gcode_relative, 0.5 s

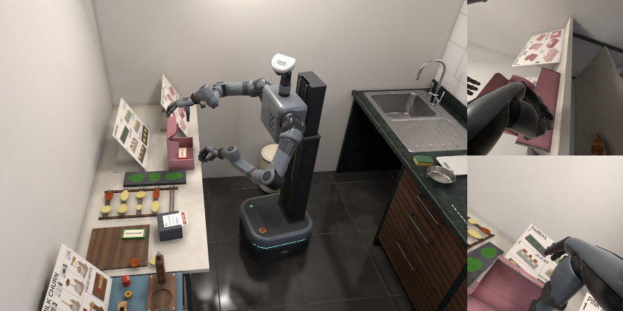R 623 -149 303, 32 -8 -94, 92 -20 33, 96, tips 17 -13 122, 29 106 123, 6 107 125, -18 107 121. L 502 -61 35, 66 -12 -74, -28 87 -40, 0, tips 16 -40 123, 24 -51 125, 6 -50 124, -13 -51 121. Base. Camera 883 1717 1475, -24 -75 -61, -96 29 3

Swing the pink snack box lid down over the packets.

T1 G91 G1 X35.3 Y-7.6 Z-5.3 A4.3 B16.8 C1.0 S96.0
T2 G91 G1 X23.7 Y-17.8 Z-2.4 A0.2 B-0.4 C-0.5 S0.0
